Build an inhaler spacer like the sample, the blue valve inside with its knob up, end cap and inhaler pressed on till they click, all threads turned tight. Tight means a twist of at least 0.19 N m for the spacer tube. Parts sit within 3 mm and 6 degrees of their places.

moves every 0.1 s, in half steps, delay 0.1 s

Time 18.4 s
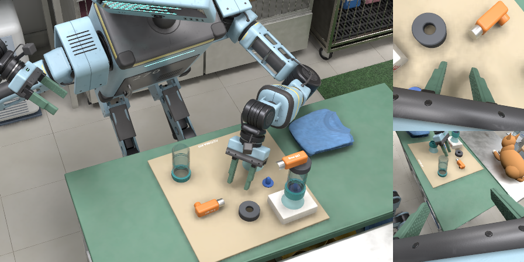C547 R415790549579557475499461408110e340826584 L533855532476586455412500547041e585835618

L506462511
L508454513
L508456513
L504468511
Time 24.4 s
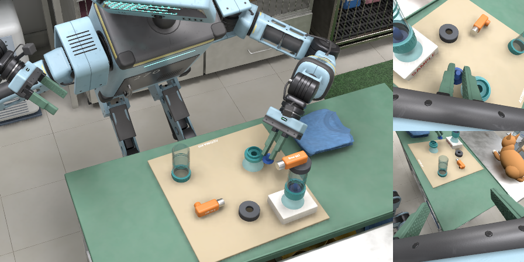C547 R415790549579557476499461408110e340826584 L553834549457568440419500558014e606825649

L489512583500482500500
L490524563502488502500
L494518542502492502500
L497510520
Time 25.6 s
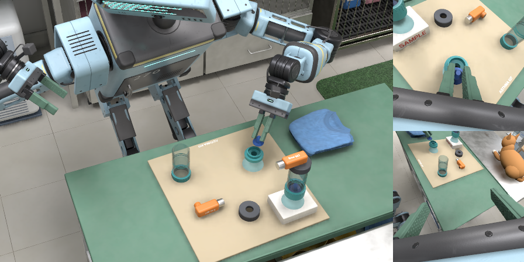C547 R415790549579557475499461408110e340826584 L547837560465569436412500548014e607826656

L488516474498500500500
L494518487
L498518498
L500516500e501500506
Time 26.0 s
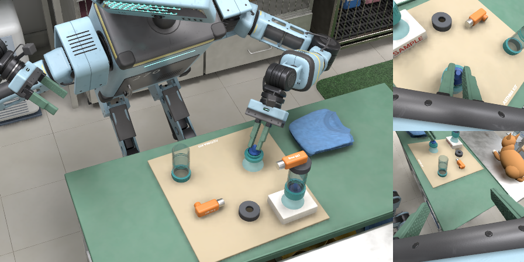C547 R415790549579557475499461408110e340826584 L545840555465568435412500548014e605829650

L500514500
hold
hold
hold
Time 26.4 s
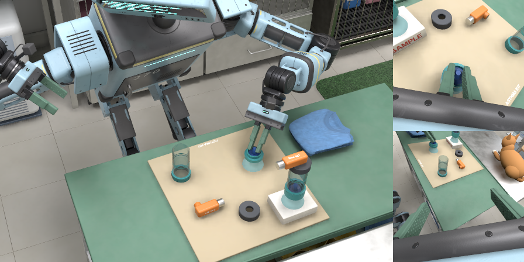C547 R415790549579557475499461408110e340826584 L545843555465568435412500548014e605829651

L500508500
L500514500
hold
hold
L500502498
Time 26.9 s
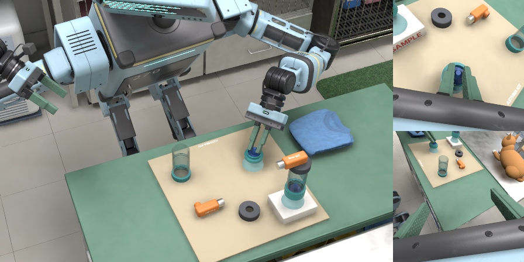C547 R415790549579557475499461408110e340826584 L545844555465568435412501548015e605830652

L500496498
L500494500
hold
hold
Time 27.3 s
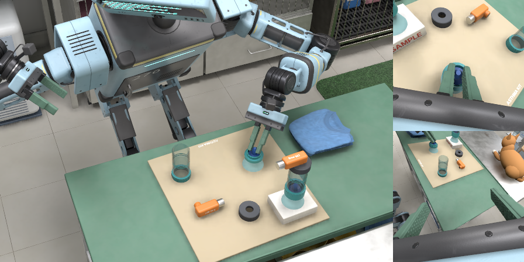C547 R415790549579557475499461408110e340826584 L545844555465568436412500548014e605830651

hold
hold
L500502500500500500520
hold
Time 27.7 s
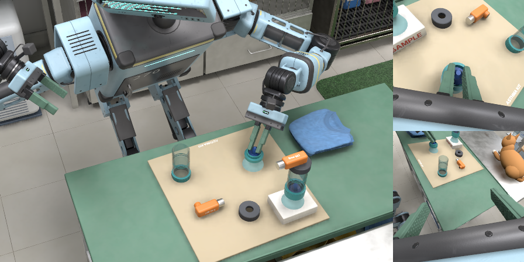C547 R415790549579557475499461408110e340826584 L545843555465568435412500548017e605830651

hold
hold
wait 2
L500498500
L506486511
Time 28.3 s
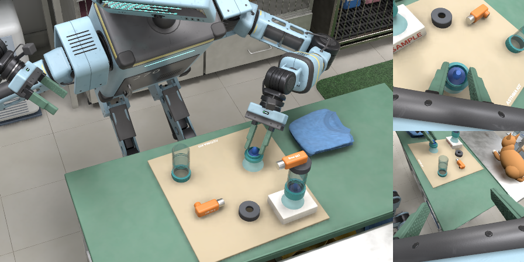C547 R415790549579557475499461408110e340826584 L545843555465568436412500548034e605830652

L511468522500502498500
L512448528503506492500
L502434525508510485534
L467440505514520472500
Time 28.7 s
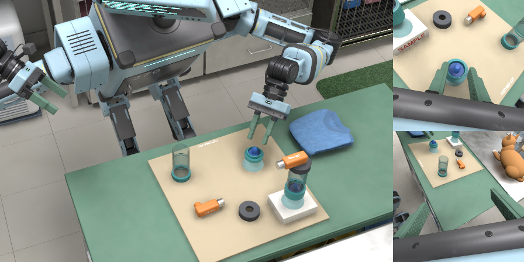C547 R415790549579557475499461408110e340826584 L547835560466571438414503550034e606826653

L430456483520530461500
L407476472524534459500
L400490469526536461500e421436356
L396498468526536463500e408436371
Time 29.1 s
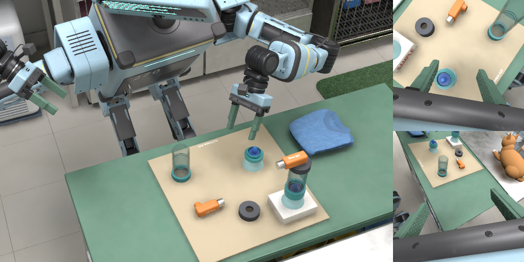C547 R415790549579557475499461408110e340826584 L531827557476587457430515569068e599814630

L395498470527538466500
L395498470529540470500
L397498470529540472500e377436417
L407498474526536478500e382432438
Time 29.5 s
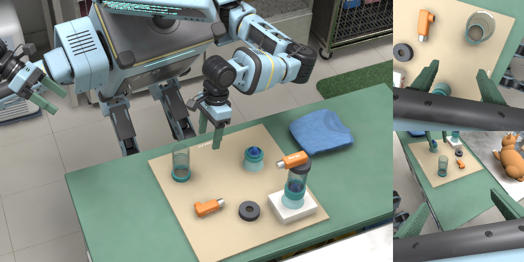C547 R415790549578557475499461408110e340826584 L509827550490598482457512589068e577801604

L422496478523530483500e395438458
L446494484518522489500e417456475
L465494489511514494500e442470485
L483498495505506497500e471486494
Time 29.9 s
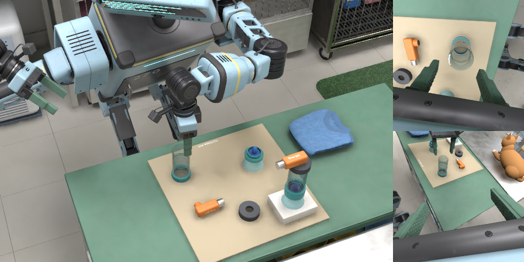C547 R414790549579557475499461408110e340826584 L493826546500600500478500598068e551787593

hold
L500500500
hold
L500504500
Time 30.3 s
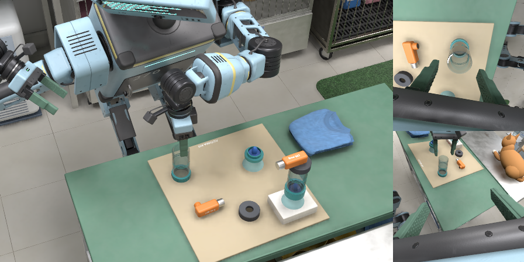C547 R415790549579557475499461408110e340826584 L492826545501600500479500598068e550787593

L500520500
L500536500
L500544502
L500542502
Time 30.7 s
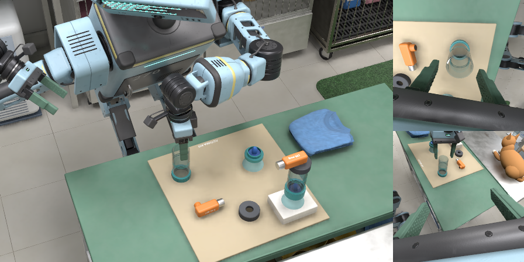C547 R415790549579557475499461408110e340826584 L492832546501600500479500598068e551790593

L500536500
L500530500
L500518500
hold
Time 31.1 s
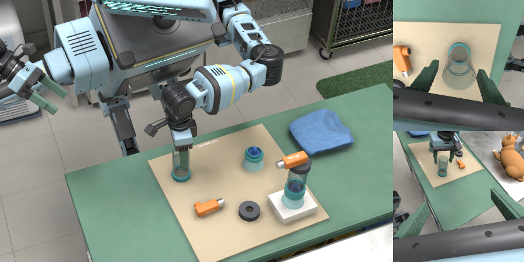C547 R415790549579557475499461408110e340826584 L492838546501600500479500598068e552793592

hold
L500500500502500500478
hold
hold
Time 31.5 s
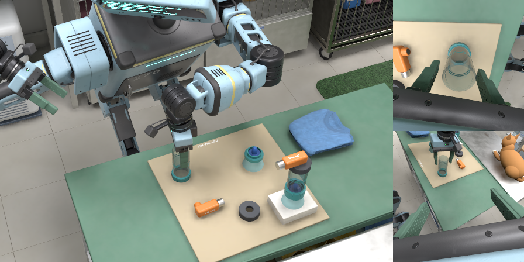C547 R415790549579557475499461408110e340826584 L492839546501600500479500598059e552794592

hold
hold
hold
R521506495495492491466 L500480500
R546512489491484480500 L504458501500492500500
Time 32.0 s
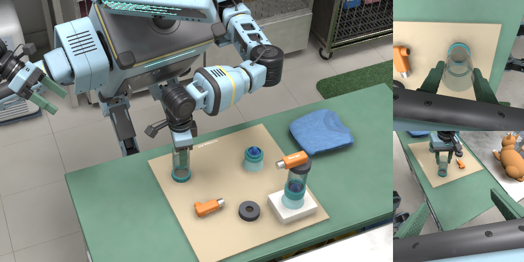C547 R415790549579556476499461408110e340826584 L492838546501600500479500598050e552794592

R571520483489478468500 L516448502498462500500
R588524479488472460500 L529448506498432500500
R596526480486470457500 L539450508498412500500
R594526480488470458500 L541456508498404500500
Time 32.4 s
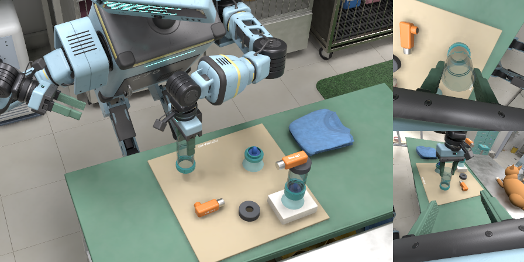C547 R434795544595529490506452413076e342835585 L497826547501600500439501579050e555786595

R587526485494474461500e510508487 L539464508498410500500
R581526486497478467500e508492477 L533470507500422500500
R576526489498482473500 L531474507500430500500
R568526494501484480500 L529482506500438500500
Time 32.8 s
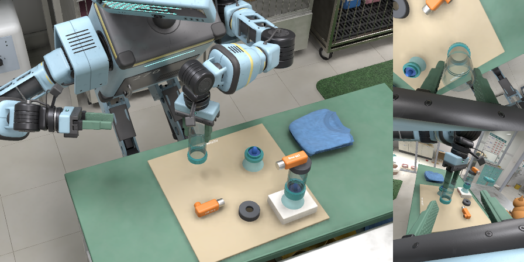C547 R452800542600504507508447416076e344835580 L505819548501600500404501530050e561781599

R561526497504488488500 L525484506498444500500
R559524499505490491500 L525486506498448500500
R561526499507490493500 L527486506500446500500e518480517
R564530502508490499500e536512451 L531488507500442500500
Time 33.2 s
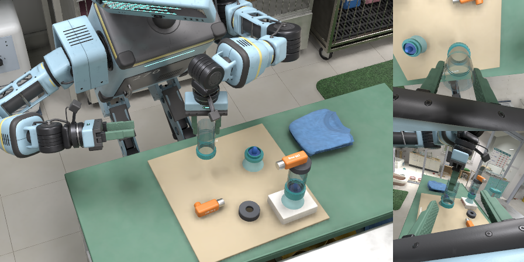C547 R463805541599496515511449415076e347833574 L510816550501600500400501494050e564779601

R566534504508492503500e552540453 L531490507498438500500
R573538509511492508500e564554453 L535492507498432500500
R589548514516494517500e577552449 L545492509500418500500
R603556518516496525500e582534442 L555496512500406500500
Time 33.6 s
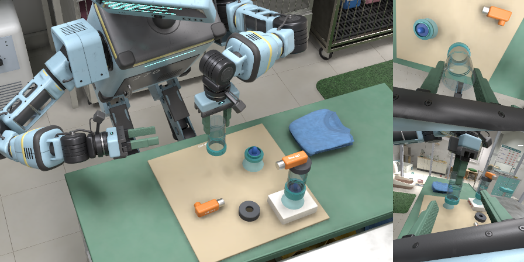C547 R479813542598498521518456412076e358840563 L518814551501600500415500447050e569776605

R608562520518496529500 L559498513498402500500
R608564522520498531500 L561498513498400500500
R606562522518502531500 L559498513498398500500
R604562522518502531500 L559500513498398500500
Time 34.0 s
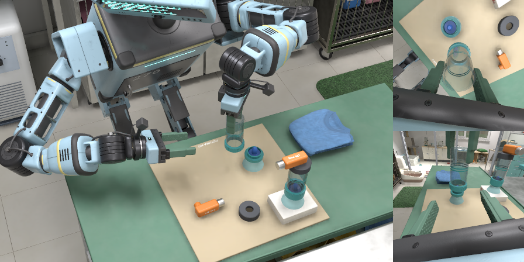C547 R505827548595518525528475407076e381844547 L532814554500600500483500401050e579773614

R604564520518502531500 L559500513500400498500
R600562519518504531500 L557502513500406500500
R590556518514506528500 L545506509498420500500
R577546516511506524500 L531510507498440500500e513490520
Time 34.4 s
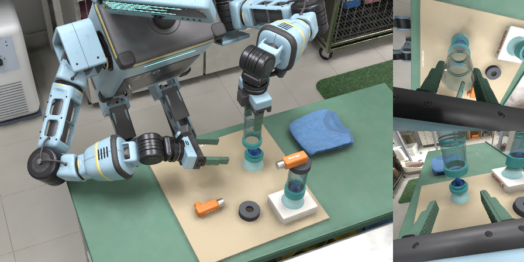C547 R524839552591533526531492405076e399845541 L543814556500600500544500410050e583772619

R555534510507504517500 L514506504500470498500
R534520505506502511500
R514510502503502507500 L500500500500500500500
hold
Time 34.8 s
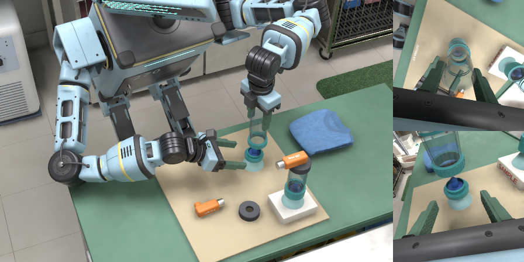C547 R535845554587542526529500404076e414845539 L545815557501600500561500421050e585770622

hold
L498500500500500500500
Re496494497
Re492476489
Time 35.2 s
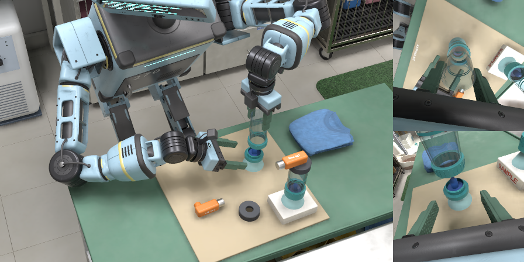C547 R535845554587543526529500404076e414845539 L545815557500600500561500421050e585770622

Re489460480
Re489454478
Re489452480 L500498500
Re491450482
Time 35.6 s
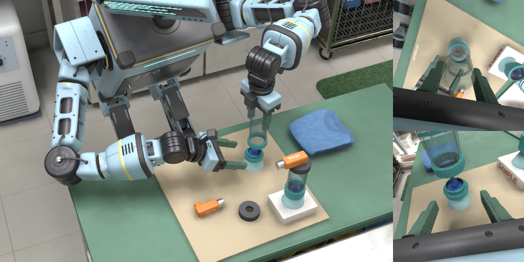C547 R535845554587543526528500404076e412835535 L545815557500600500561500421050e585770622

Re494462487
hold
hold
R500500500
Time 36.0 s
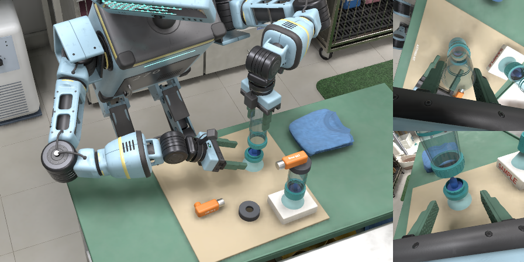C547 R535845554587543526528500404076e411830533 L545815557500600500561500421050e585770622

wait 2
R513508506
R528516514500500498500
R538522518
R538522516
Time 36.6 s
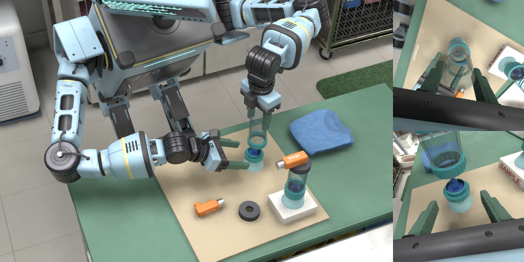C547 R538847555587542526529500404076e414832534 L545815557501600500561500421050e585770622

R534520513
R531518511
R527516508
R521514507
